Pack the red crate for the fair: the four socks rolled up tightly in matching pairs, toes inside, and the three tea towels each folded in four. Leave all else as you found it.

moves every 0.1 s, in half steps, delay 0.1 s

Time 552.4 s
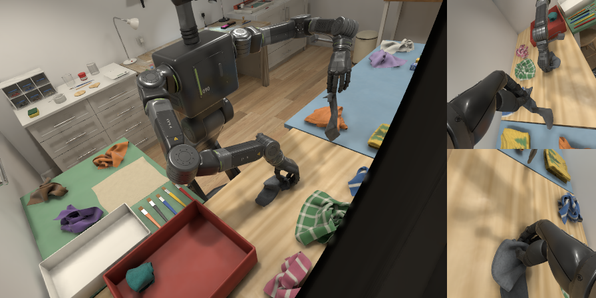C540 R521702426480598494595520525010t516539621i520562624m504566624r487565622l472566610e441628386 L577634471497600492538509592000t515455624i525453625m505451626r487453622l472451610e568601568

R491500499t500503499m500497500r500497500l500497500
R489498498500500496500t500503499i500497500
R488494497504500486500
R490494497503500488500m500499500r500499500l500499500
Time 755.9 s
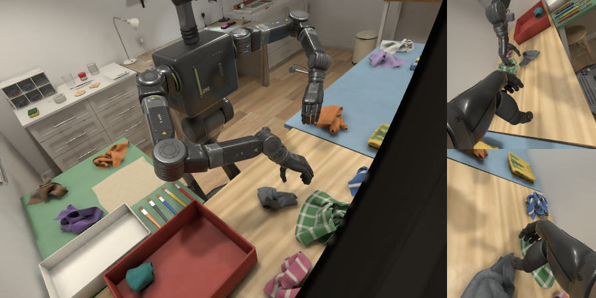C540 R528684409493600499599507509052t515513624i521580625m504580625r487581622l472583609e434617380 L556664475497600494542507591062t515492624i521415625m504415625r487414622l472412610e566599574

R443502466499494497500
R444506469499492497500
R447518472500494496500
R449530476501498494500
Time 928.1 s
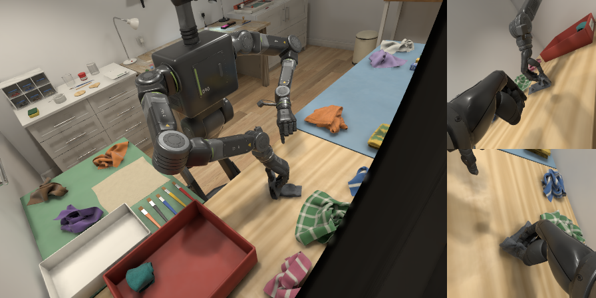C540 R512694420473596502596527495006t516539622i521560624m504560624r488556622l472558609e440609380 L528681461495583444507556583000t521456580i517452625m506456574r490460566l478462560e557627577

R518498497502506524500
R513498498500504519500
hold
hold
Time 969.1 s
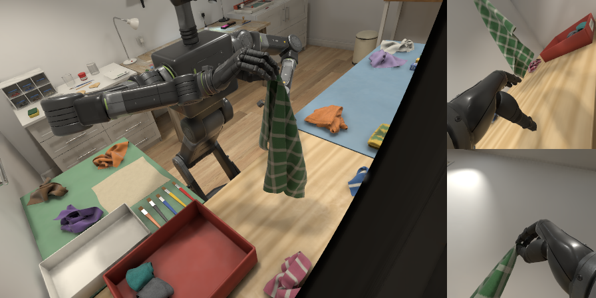C540 R512571394590538481537407492000t516545622i523558626m504557625r487551622l472554609e384571384 L528681461495583444507556583096t515512623i521395625m504394625r487393621l472396602e557627576

hold
hold
hold
hold
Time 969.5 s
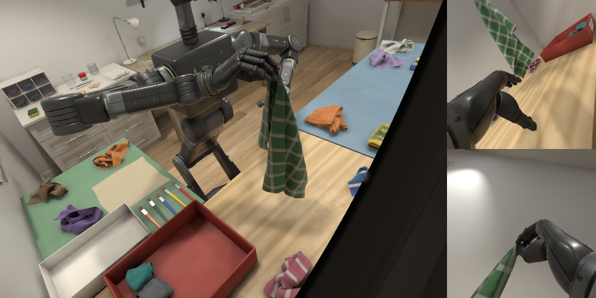C540 R512571394590538481537407492000t516545622i523558626m504557625r487551622l472554609e384571384 L528681461495583444507556583096t515512623i521395625m504394625r487393621l472396602e557627576

hold
hold
hold
hold
hold
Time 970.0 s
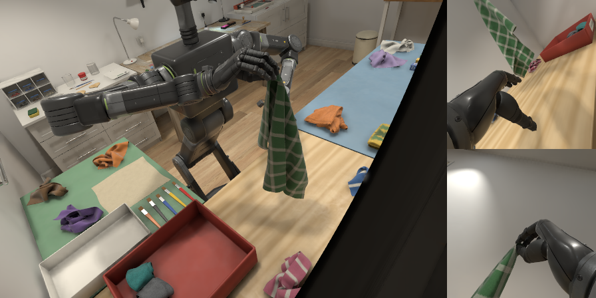C540 R512571394590538481537407492000t516545622i523558626m504557625r487551622l472554609e384571384 L528681461495583444507556583096t515512623i521395625m504394625r487393621l472396602e557627576

hold
hold
hold
hold
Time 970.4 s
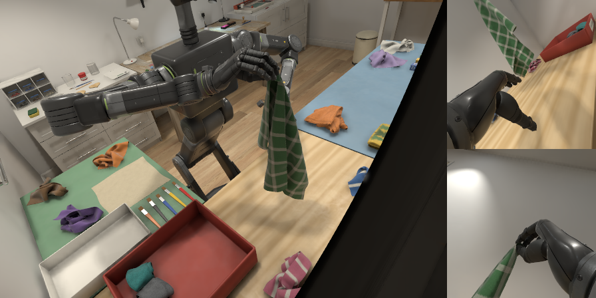C540 R512571394590538481537407492000t516545622i523558626m504557625r487551622l472554609e384571384 L528681461495583444507556583096t515512623i521395625m504394625r487393621l472396602e557627576

hold
hold
hold
hold
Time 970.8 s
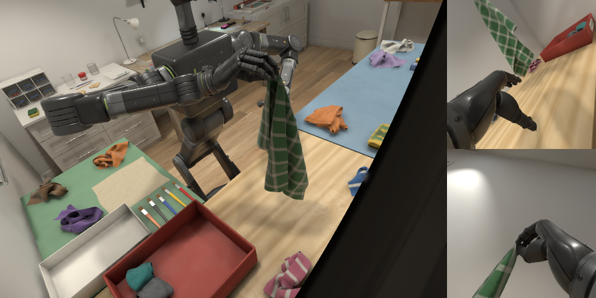C540 R512571394590538481537407492000t516545622i523558626m504557625r487551622l472554609e384571384 L528681461495583444507556583096t515512623i521395625m504394625r487393621l472396602e557627576

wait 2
R500498500500496500500 L501496498499500506500t500492501i500505501m500504500r500505500l501503502
R500494500501490503500 L504492498497496512500t500486501i500510501m500510500r500511500l501507504
R498490499501482503500 L503488495496494519500t500485501i500511500m500512500r500513500l501508504
R499488502500478504500 L503484495493492524500t500488500m500512500r500513500l500508504
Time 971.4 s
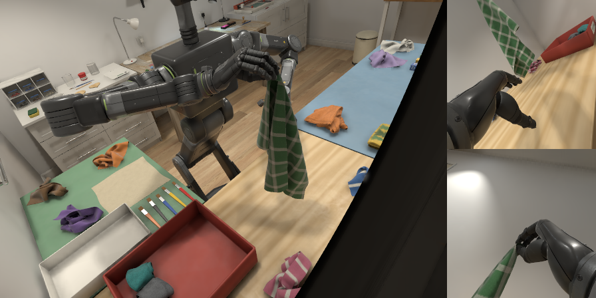C540 R512571394591539484538408494000t516545622i523558626m504557625r487551622l472554609e383572384 L528680461492582443503557582090t515505624i521401626m504398625r487398621l472399604e557627577

R500490500499476506500e492516498 L503482495492490528500t500488500i500507499m500512500r500513500l500509504
R501488503499474506500e499522495 L506482494491488530500t500487500i500511500m500512500r500513500l500508503
R501488503499472506500 L507482492491488530500t500493500i500513500m500512500r500512500l500511502
R501490503499474506500 L506486494491490530500t500495500i500511500m500505500r500505500l500511500
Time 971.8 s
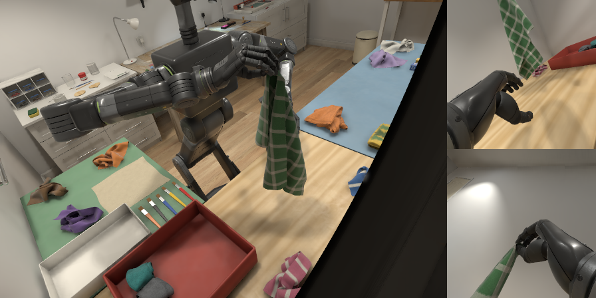C540 R512569395591542499542409502000t516545622i523558625m504557625r487551622l472554609e382576384 L529676459481576438486560579061t515489624i521413625m504414625r487415621l472410609e551632581

R502488501499474506500 L506484494491490530500t500497500i500505500m500505500r500504500l500503500
R502488501500474504500 L506484494491488530500t500498500i500501500m500501500l500503499
R502488504501474505500 L506482494491488530500t500493499i500503499m500503499
R501486505500472504500 L506482494490488532500t500501500i500501500m500501500
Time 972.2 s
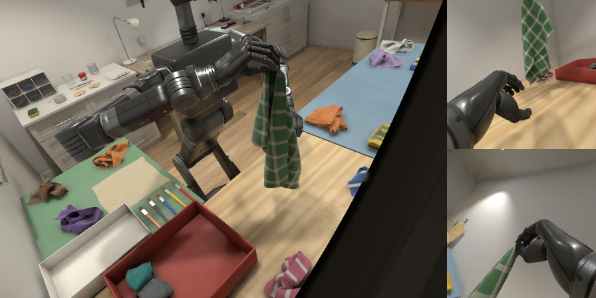C540 R512567396587546516545411511000t516545622i523558625m504557625r487551622l472554609e386590379 L529672458470567432467560573047t515484624i521423625m504421625r487422621l472418610e542640584

R502486508500472504500e548536487 L506482494490490532500t500495500i500504500m500503500
R503488507499472506500e549532488 L506484494493490531500t500502500i500499500m500501500
R505490508499472506500e556526489 L506484494493488531500t500501500i500499500
R505490508499474506500e552522491 L506484494491488530500
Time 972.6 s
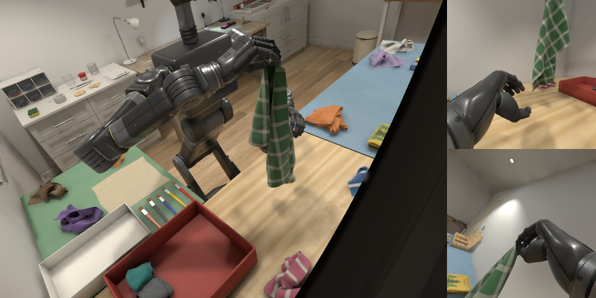C540 R512565398580550533546413521000t516545622i523558625m504557625r487551622l472554609e396598376 L530668457462554425448554566041t515481624i521425625m504423625r487422621l472421609e534646585

R502490508499474506500e558520493 L504484493490488532500
R502488508498472503500e561518495 L503482495491490530500
R504490509498472503500e565516497 L503482495491490530500
R504492509498472503500e561512499 L504484493491488530500
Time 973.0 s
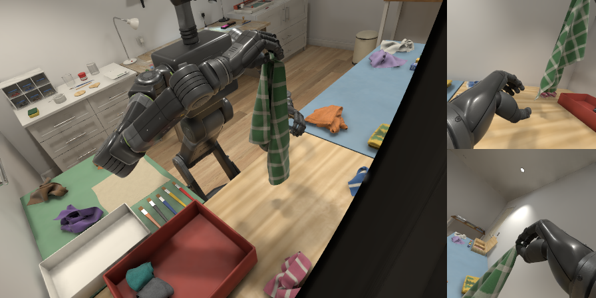C540 R512563400570553548544415531000t516545622i523558625m504557625r487551622l472554609e408603375 L531665455458540419432544558044t515483624i521424625m504423625r487422621l472421609e527651585

R504492509495474504500e560504501 L504484493490488532500
R504490509495474504500e559498503 L501482494491490530500
R504490512496472502500e562494505 L501482494491490530500
R503492514496472502500e559494507 L501482494490488532500
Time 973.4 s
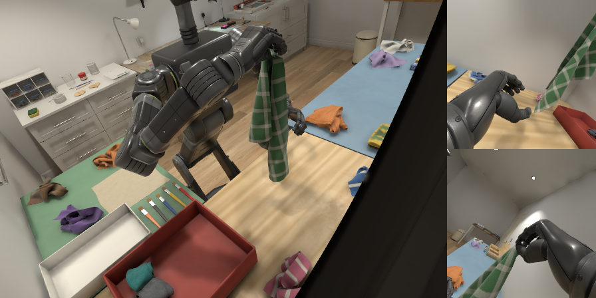C540 R512561403558557559539418541000t516545622i523558625m504557625r487551622l472554609e420604375 L532661454457525413419531549044t515483624i521424625m504423625r487422621l472421609e522655584

R503490514496474502500e559494510 L503484495491488530500
R503492514495474504500e564492513 L503484495493490531500
R505492515495472504500 L501484494492490528500
R504492516495472504500 L500484496492490525500
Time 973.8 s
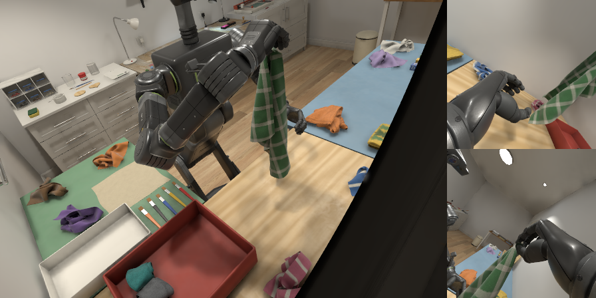C540 R512560406544559568531419551000t516545622i523558625m504557625r487551622l472554609e433603377 L533657452460510409410514541044t515483624i521424625m504423625r487422621l472421609e516658582

R504492516496472502500e559482519 L499488497495492520500
R502492515496474502500e558484521 L499492497496496514500
R504494516496476502500 L501496498498498508500
R502494515496478502500
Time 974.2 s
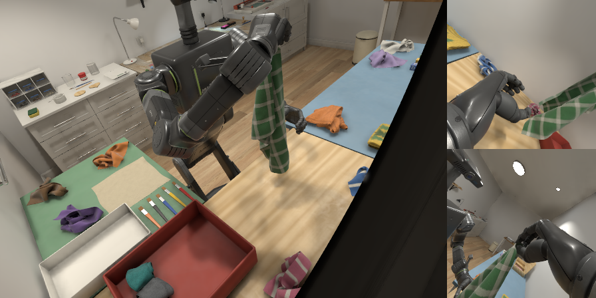C540 R513559409528562573521422558000t516545622i523558625m504557625r487551622l472554609e446599381 L533654451465500406406501535044t515483624i521424625m504423625r487422621l472421609e512661580

R502494513496480502500
R500496507496486502500
R500496504
R499498502500498500500
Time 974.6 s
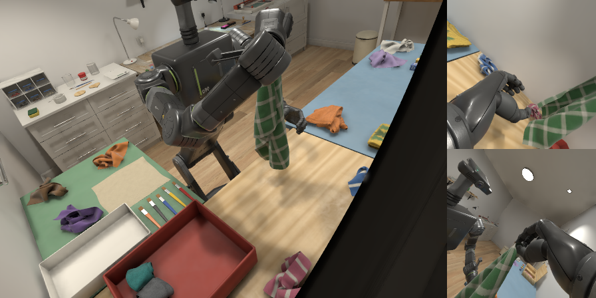C540 R513558412517564575514423563000t516546622i523558625m504557625r487551622l472554609e452595384 L533654451465499406406500535044t515483624i521424625m504423625r487422621l472421609e512661580

hold
hold
hold
hold
